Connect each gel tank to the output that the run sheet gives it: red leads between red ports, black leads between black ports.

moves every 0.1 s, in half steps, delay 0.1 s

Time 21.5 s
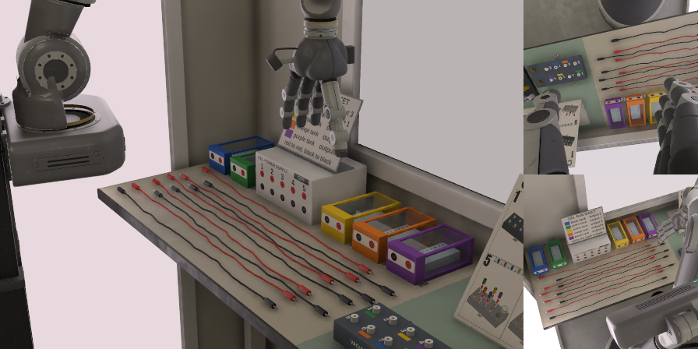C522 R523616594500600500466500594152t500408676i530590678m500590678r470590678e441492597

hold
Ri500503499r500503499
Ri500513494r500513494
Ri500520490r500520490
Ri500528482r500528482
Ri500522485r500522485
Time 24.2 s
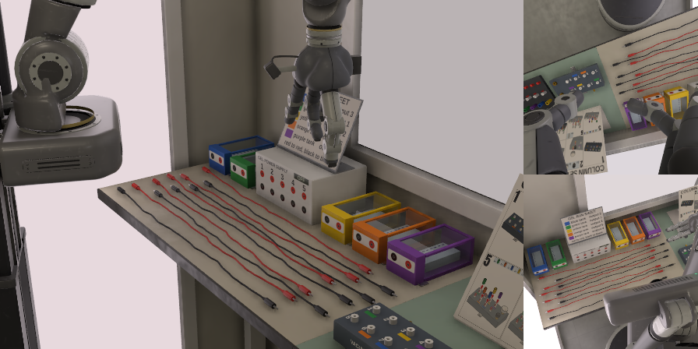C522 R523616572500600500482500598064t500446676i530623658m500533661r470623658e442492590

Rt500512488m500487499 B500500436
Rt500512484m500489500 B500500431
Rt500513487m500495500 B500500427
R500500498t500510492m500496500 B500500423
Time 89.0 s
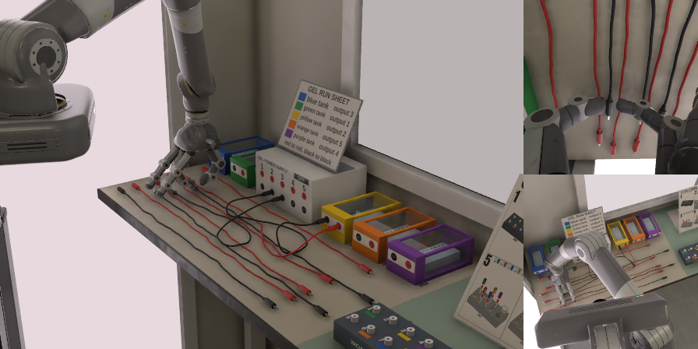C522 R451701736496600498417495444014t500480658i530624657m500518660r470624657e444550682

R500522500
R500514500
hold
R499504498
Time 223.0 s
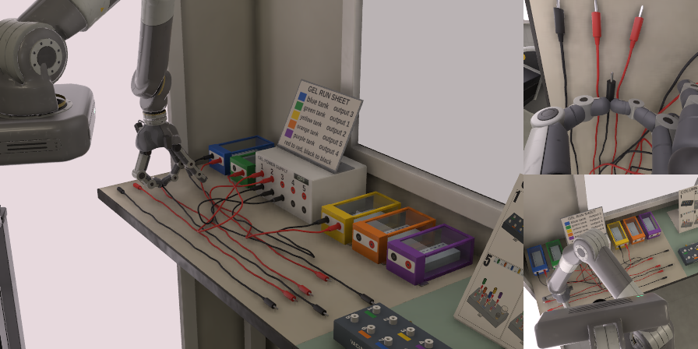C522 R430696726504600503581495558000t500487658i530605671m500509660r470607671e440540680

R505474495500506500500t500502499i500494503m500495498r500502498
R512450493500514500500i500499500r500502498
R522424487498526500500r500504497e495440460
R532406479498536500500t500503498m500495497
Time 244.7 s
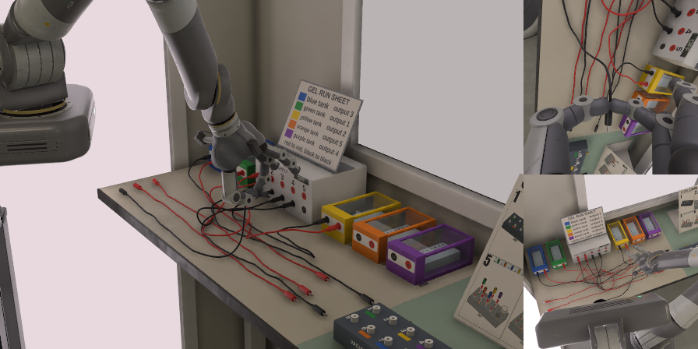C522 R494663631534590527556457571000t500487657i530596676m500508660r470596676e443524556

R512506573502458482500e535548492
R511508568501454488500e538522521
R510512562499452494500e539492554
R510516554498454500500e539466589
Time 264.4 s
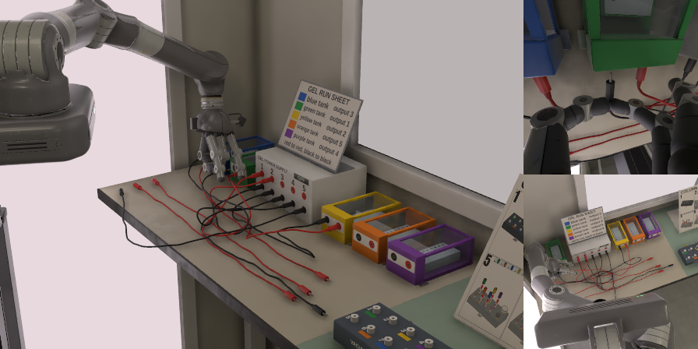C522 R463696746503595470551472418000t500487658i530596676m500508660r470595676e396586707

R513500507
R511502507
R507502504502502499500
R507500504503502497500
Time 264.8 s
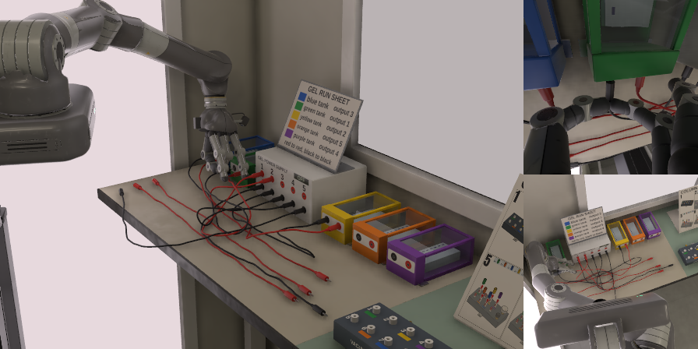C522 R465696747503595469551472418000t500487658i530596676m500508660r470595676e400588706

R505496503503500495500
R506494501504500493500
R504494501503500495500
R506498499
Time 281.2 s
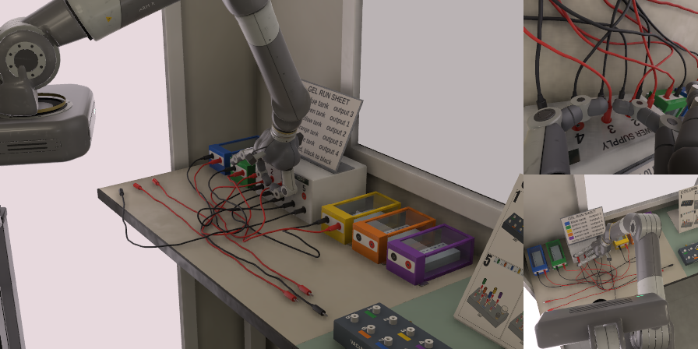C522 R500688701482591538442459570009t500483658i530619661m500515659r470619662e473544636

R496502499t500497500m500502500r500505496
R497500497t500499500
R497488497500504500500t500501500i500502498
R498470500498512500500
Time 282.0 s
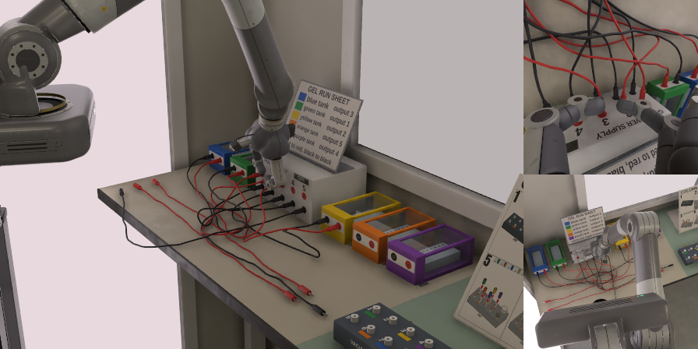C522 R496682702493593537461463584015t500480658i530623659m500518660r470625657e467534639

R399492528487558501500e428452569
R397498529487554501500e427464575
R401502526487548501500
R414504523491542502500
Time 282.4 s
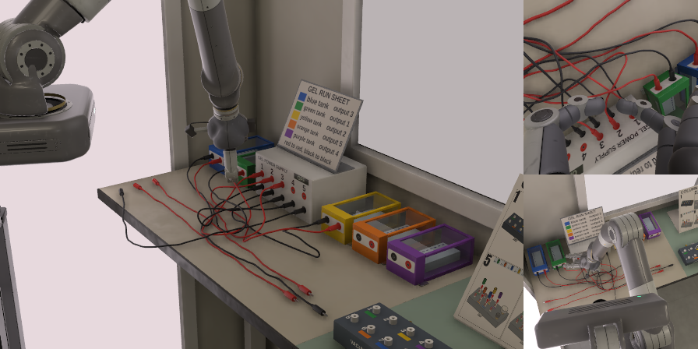C522 R475680708506596529501471596015t500480658i530623659m500518660r470625657e452524653

R427506522493536503500
R432508519493534503500
R433508521493532503500
R436508518493528503500
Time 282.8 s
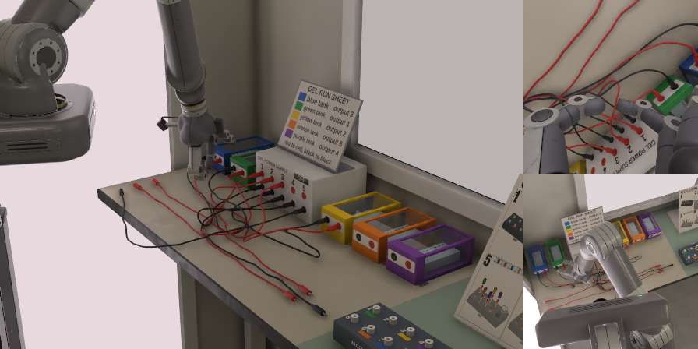C522 R459682713512597521529476593015t500480658i530623659m500518660r470625657e436521668

R441506517495528505500
R443506515495528505500e392510557
R440508519495530503500e392514550
R434510519495532503500e387520545
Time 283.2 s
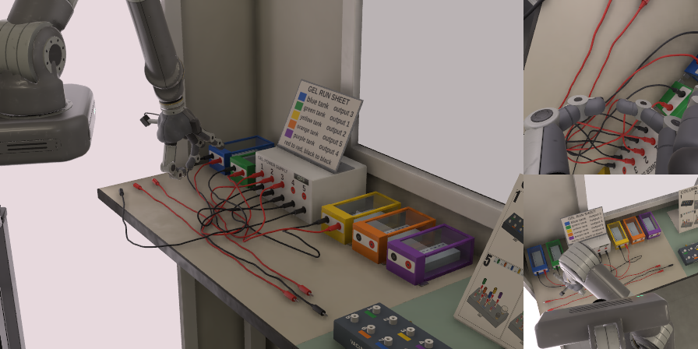C522 R445683716512598515549481585015t500480658i530623659m500518660r470625657e414522681

R429510520495536505500e386522537
R427510522495538505500e395524529
R418512526496542507500e396526523
R405514527496548509500e387534517
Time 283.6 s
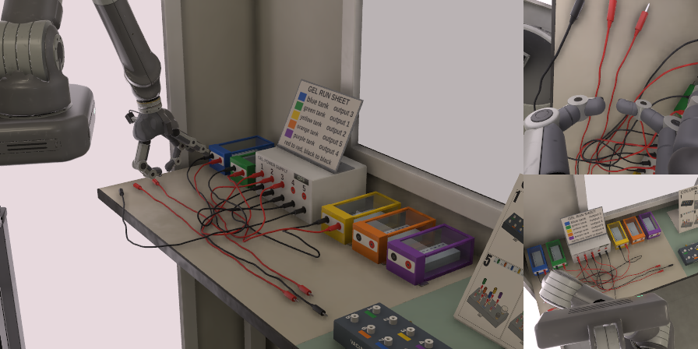C522 R430685721512599508572486568015t500480658i530623659m500518660r470625657e391527689

R400514530496552509500
R400512530498552510500
R416510525498542508500e439520498
R441506517499528506500e476506498
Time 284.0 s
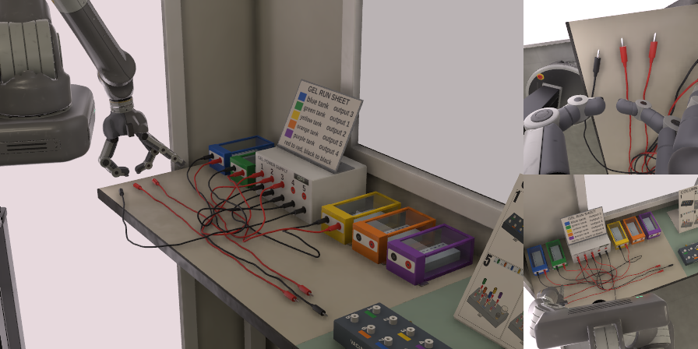C522 R408688727506600502593494536015t500480658i530623659m500518660r470625657e367535692

R467502509501516504500e494498499
Re502498499
R498500500
hold
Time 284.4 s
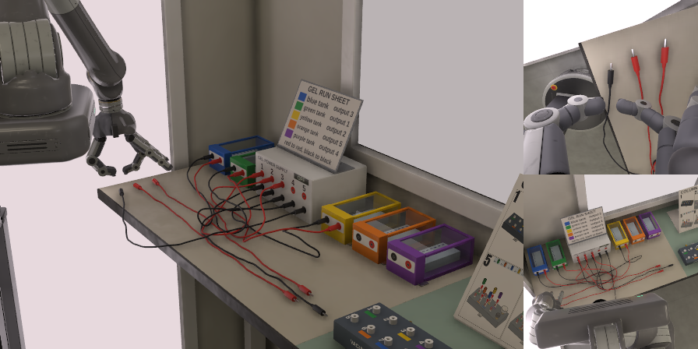C522 R402689729504600501596496526015t500480658i530623659m500518660r470625657e363536691

hold
R502510500
R502526500
R502538500
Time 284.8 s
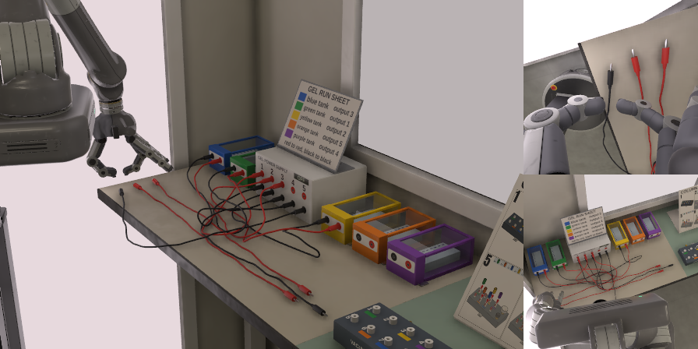C522 R402691729504600501596496526015t500480658i530623659m500518660r470625657e364536692

R502544499
R502542499
R500538500
R500532500
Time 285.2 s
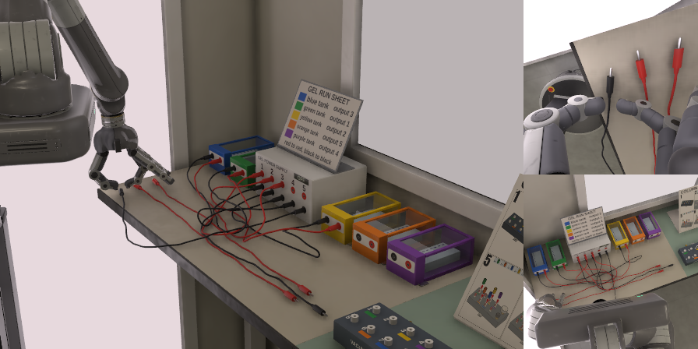C522 R402700729504600501596496526015t500480658i530623659m500518660r470625657e366542696

R500528500
R500518498
hold
R500500500
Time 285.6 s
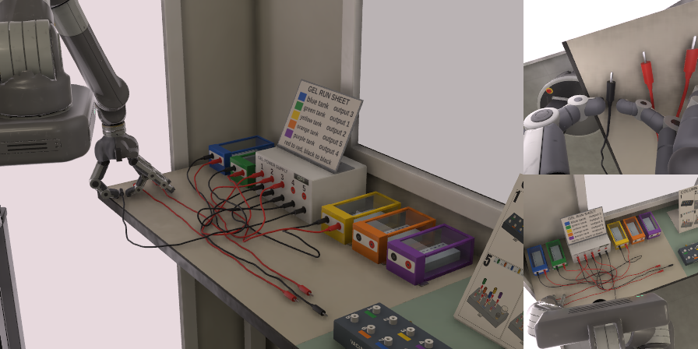C522 R402705729504600501596496527015t500480657i530623659m500518660r470625657e368547698

Rt500500501
Ri500502498
Rt500504501m500496501
hold
Rt500504500m500495500
Rt500504500m500495500
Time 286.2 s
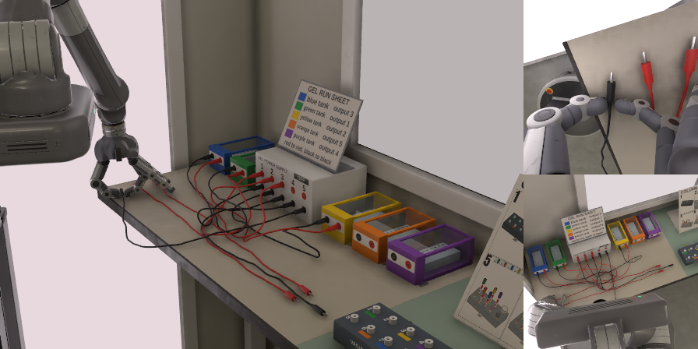C522 R402705729504600501596496526009t500483658i530622659m500515661r470625657e369547698

Rm500495500
Rt500503500m500495500
Rt500499500m500499499
Rt500501499i500501499m500496497r500498502
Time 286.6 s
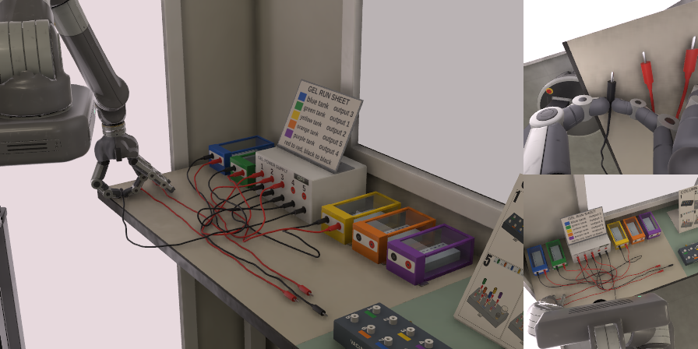C522 R402705729504600501596496526002t500486658i530622659m500511661r470625657e369547698

Rt500503497i500497502m500493495r500494505
Rt500505497i500493505m500491495r500493506
R500490500t500502498i500493505m500496498r500492506
R500472500t500502500m500497499r500492506
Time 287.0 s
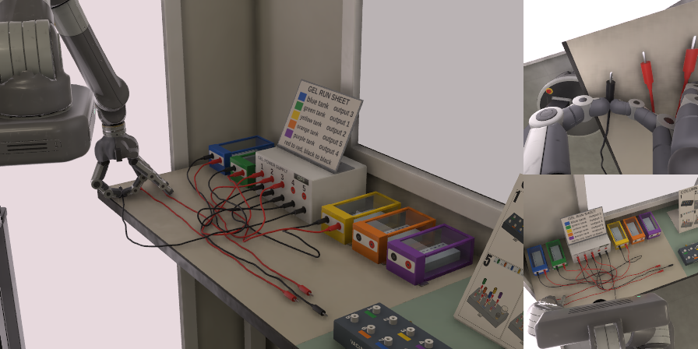C522 R402705729504600501596496526000t500487656i530614666m500509659r470619662e369547698

R500462500m500496498r500492506
R500460498t500503499i500504497m500495498r500492505
R500470500t500504498i500504497m500494497r500493505
Ri500503498m500493496r500494504
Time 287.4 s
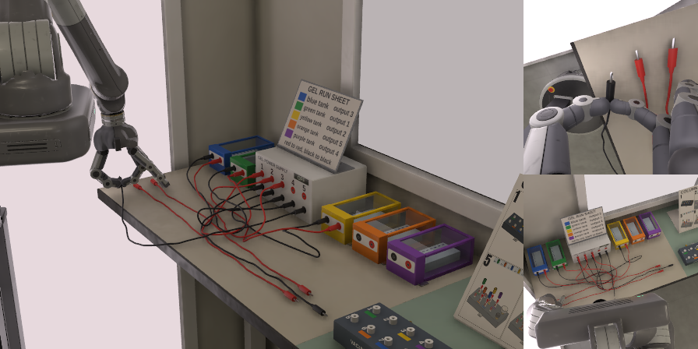C522 R402697729504600502596496526000t500487657i530608670m500509659r470609669e367541695

Rt500505498i500502498m500492496r500493504
Ri500502499r500495503
Ri500501499r500496502
R505484495t500505497m500491495r500496502
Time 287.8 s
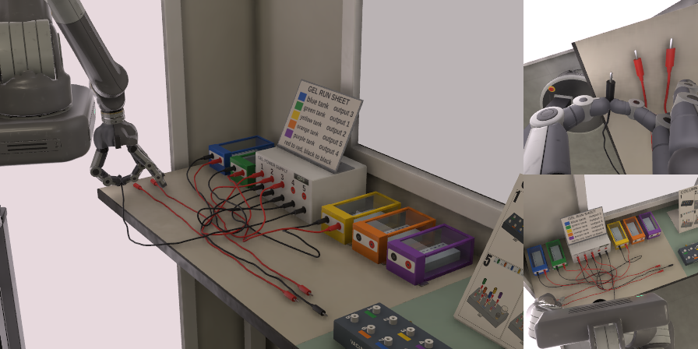C522 R402696729504600501596496526000t500487657i530606671m500508659r470603673e366540695

R512462491500502500500
R523434483498506500500t500506497i500503498r500496502
R533410473498512500500
R546398462498516500500r500497501e514420450
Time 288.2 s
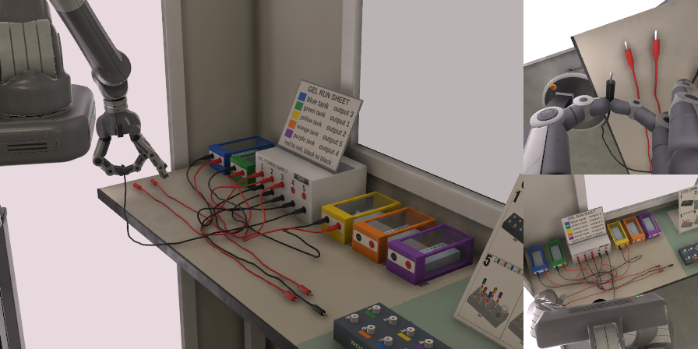C522 R405688727504600501597496524000t500487657i530604673m500508660r470599674e366534691

R559396452496520499500e523420446
R569402444496522499500r500498501e534424444
R574410437496524499500e533434446
R582420431494526499500e528448451
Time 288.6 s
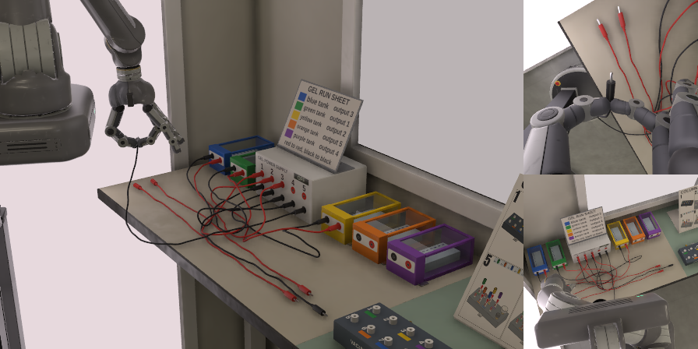C522 R419663716505600499600495508000t500487657i530605672m500509660r470596676e372516679

R587430426494526499500e528462459
R594442424496526499500e532470469
R599452421496526499500
R602464417494526501500
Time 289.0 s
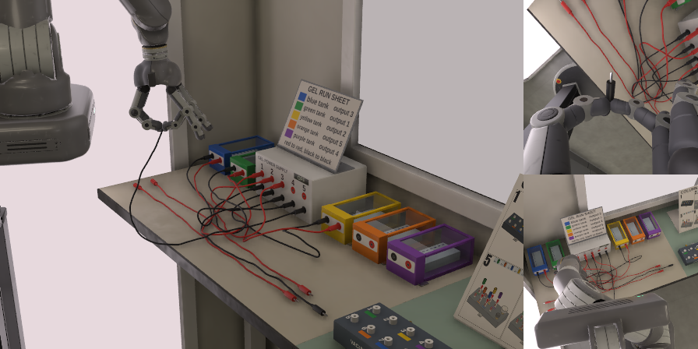C522 R439649699504600496599495488000t500487657i530605672m500509660r470596676e379506669

R602476417494526501500
R602486417496526499500
R604496418496524499500
R606506418496524499500
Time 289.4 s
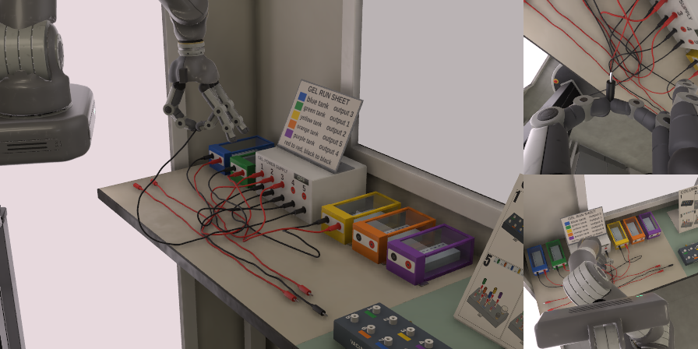C522 R461644681503600493595495469000t500487657i530605672m500509660r470596676e391504667

R605514420496526499500e576532524
R605524422496526499500e584542526
R602532423496524499500e593548522
R601540427498524500500e599556517
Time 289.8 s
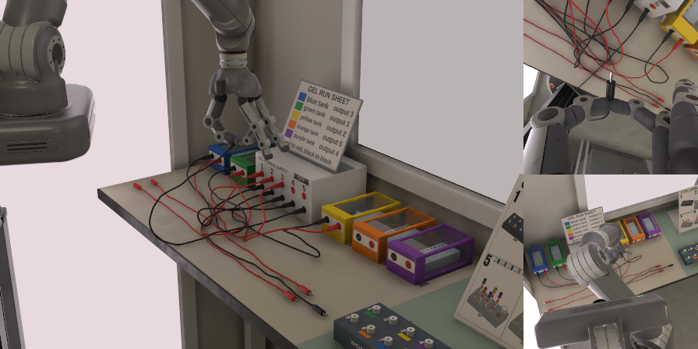C522 R484648663500599490587495451000t500487657i530605672m500509660r470596676e409511672

R601548429498526500500
R600558433498526500500
R597566439498526500500
R593574444498524500500
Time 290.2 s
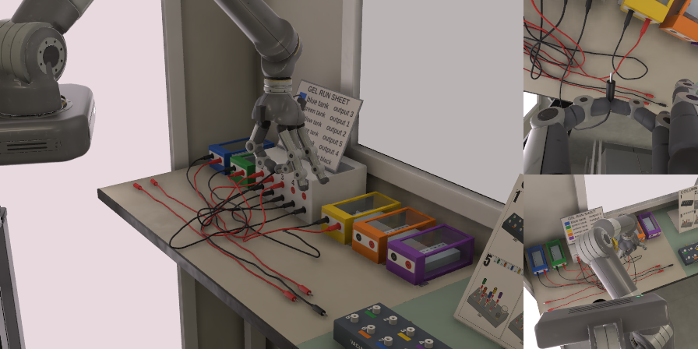C522 R506660648497599488576495435000t500487657i530605672m500509660r470596676e432525674

R589582453498524500500
R585590461499524498500
R580598467499524498500
R565590476499520498500
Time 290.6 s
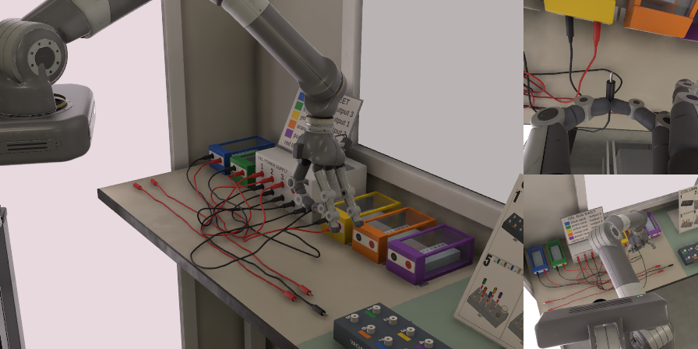C522 R526679637493599487563494422000t500487657i530605672m500509660r470596676e454547671

R550576487499516498500
R535556498499512498500e525566489
R521540507500508498500e511548498
R512522509e504526501
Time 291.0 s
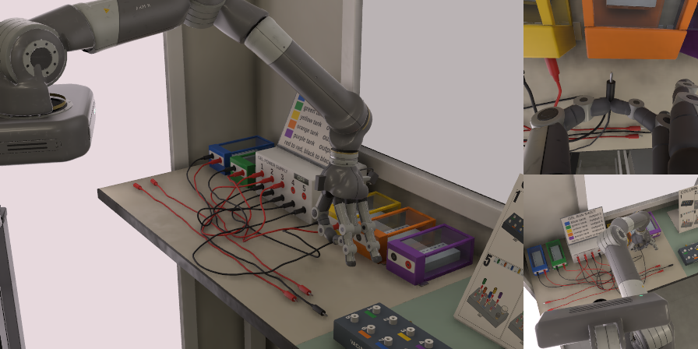C522 R536694634491599486553493415000t500487657i530605672m500509660r470596676e465567666

Re500504500
hold
hold
R500500502
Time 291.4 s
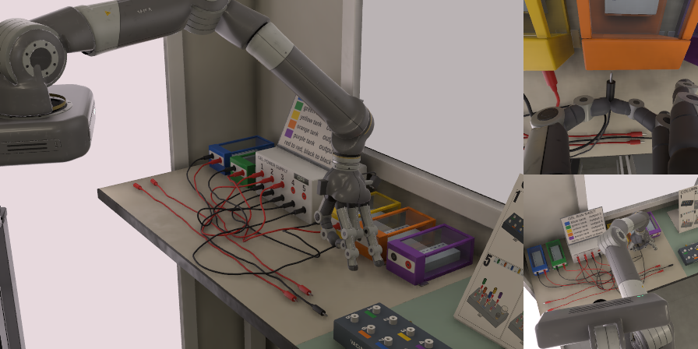C522 R537696635491599487552493415000t500487657i530605672m500509660r470596676e466570666

R504500507
R508500510
R508500508
R509500506
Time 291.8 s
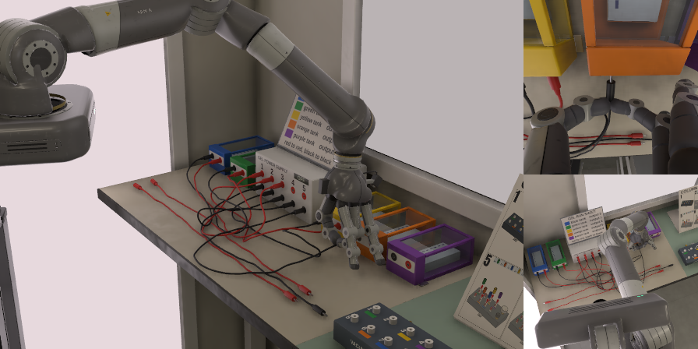C522 R538696637491599487552493415000t500487657i530605672m500509660r470596676e466570666

R509500506501500496500
R509500506503502495500
R507498504504502493500
R506496499504502493500
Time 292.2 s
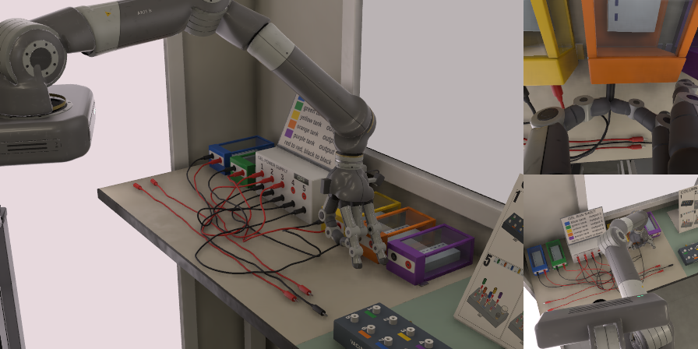C522 R540696638494599488551493415000t500487657i530605672m500509660r470596676e466571666

R504496501
hold
hold
hold
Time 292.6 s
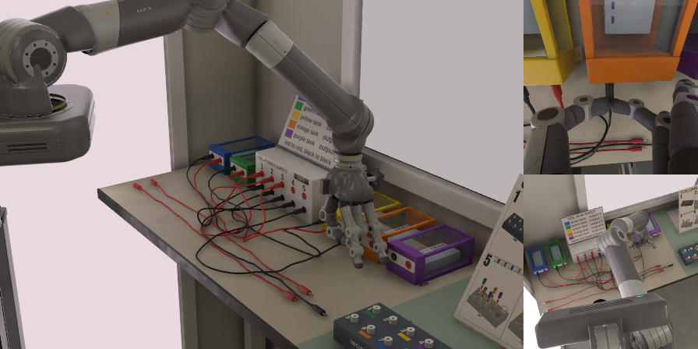C522 R540696638496599489551493414000t500487658i530605672m500509660r470596676e465569666

R503498503503502497500m500489493r500499500
R507496506506504491500
R511496507507504487500t500507496
R509496506505502489500m500489494
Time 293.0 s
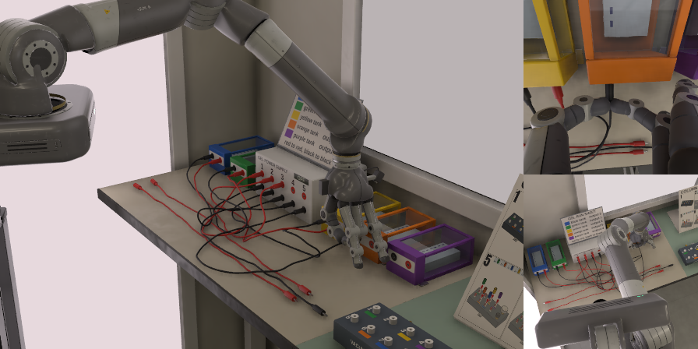C522 R541696638500600492549493413000t500487658i530605672m500509660r470595676e465567666

R510496511504502493500
R513496513
R515496514
R516496512
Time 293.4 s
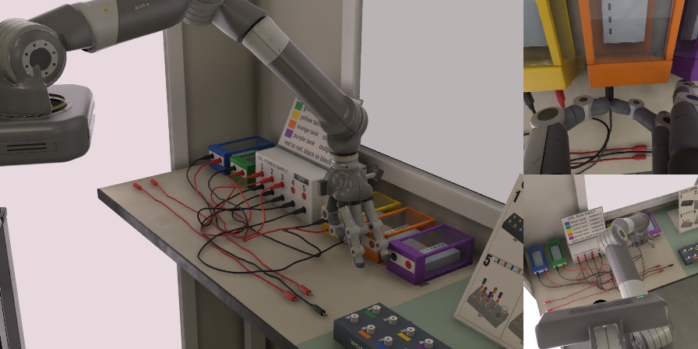C522 R542696639504600494548493412000t500487658i530605672m500509660r470595676e465565666

R517494516
R519494517
R515494514
R512496511503500497500
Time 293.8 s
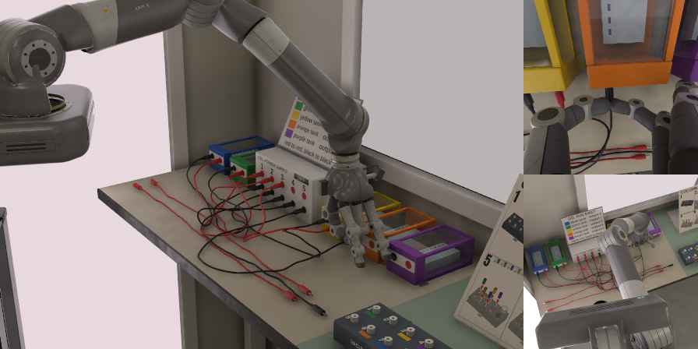C522 R542696639503600494548493412000t500487658i530605672m500509660r470595676e465566666

R508496508
R505496505
R501498502
hold
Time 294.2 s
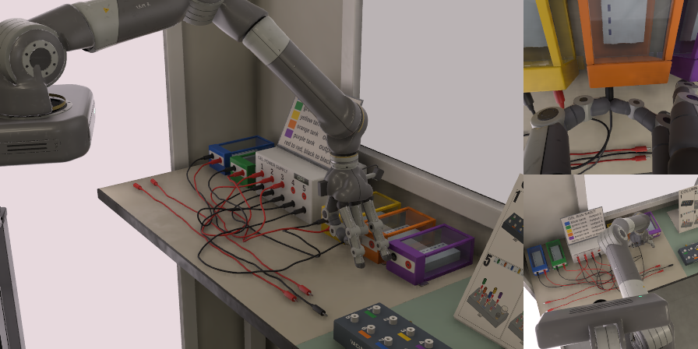C522 R542696639505600495548493412000t500487658i530605672m500509660r470595676e465565666

R501498502
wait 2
R502498500500500500500t500506496i500505497m500490494r500503499
R500498500t500501498i500505496m500497497r500514492
Rt500495499i500511492m500506499r500521488
R498498500t500493500i500516487m500509500r500521487
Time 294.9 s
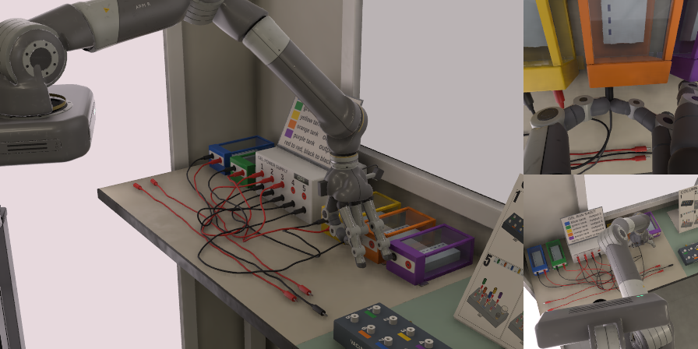C522 R542696639505600495548493412000t500486658i530608670m500509660r470602673e465565666

R496498499t500493500i500515488m500510501r500519487
Rm500506501
R497500497t500498500
R497498497500502500500r500502498
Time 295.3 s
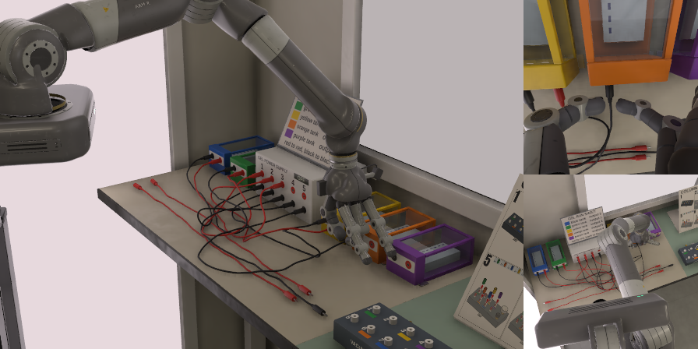C522 R541695639505600495548493412015t500480658i530624657m500518660r470623659e465564666

R498482500500512500500
R500468500500524500500r500503497
R496472491500542500500
R490484473501558502500
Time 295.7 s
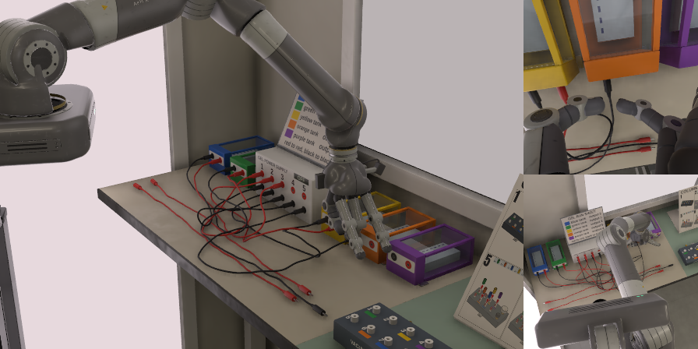C522 R541691638504600494535493407016t500479658i530625657m500518660r470622659e464562667

R480488446501566502500e499508504
R471488421502566500500t500501500
R462486401502566500500
R457484387501566502500
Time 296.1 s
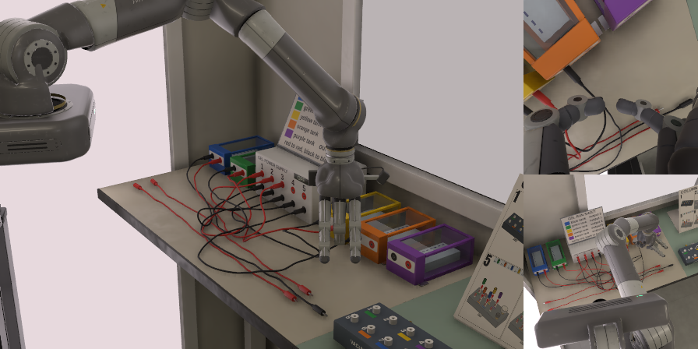C522 R536688625501600494486495401015t500480658i530625657m500518660r470622659e463563667

R454486382500566502500
R455492385500566500500
R458500391502564500500e525512465
R461508403502562500500e527522463
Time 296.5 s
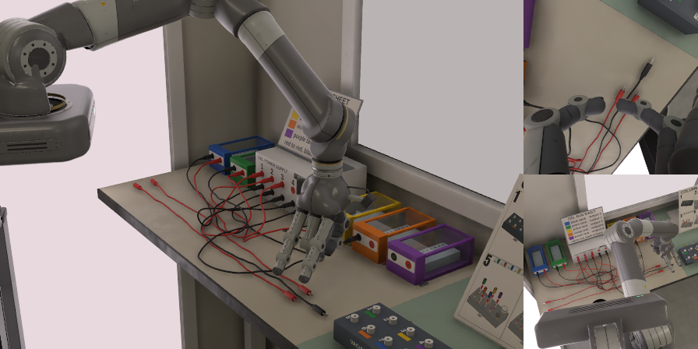C522 R526686600498600496439496421015t500480658i530625657m500518660r470622659e468560660

R474516428500548500500
R483518457500532502500
R492512482500516502500
R497504493498504500500
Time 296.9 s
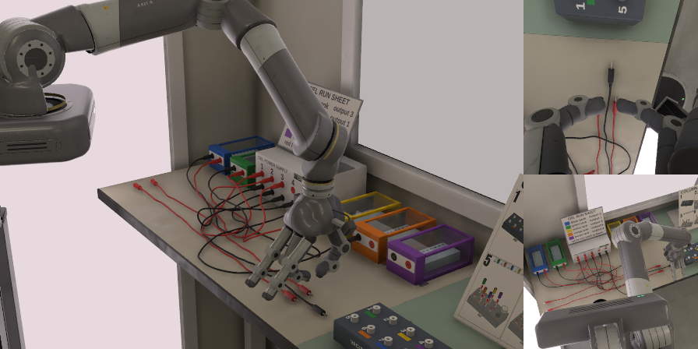C522 R520689586496600498417496445015t500480658i530625657m500518660r470622659e473565653

hold
hold
R500500500
hold
R500508502
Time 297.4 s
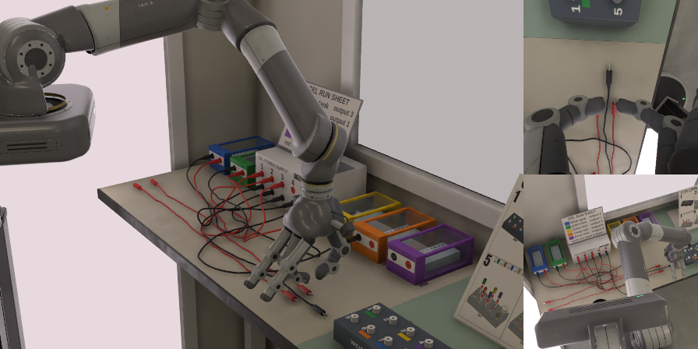C522 R520689585496600497416496445015t500480658i530625657m500518660r470622659e473566653

R500524502
R502536500500498500500
R502542500
R498544500
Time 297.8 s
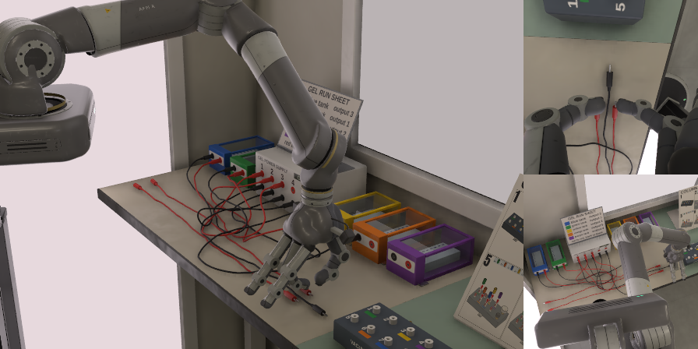C522 R520694586496600497417496445015t500480658i530625657m500518660r470622659e474569652

R500538500
R500532500
R500528500
R498520500
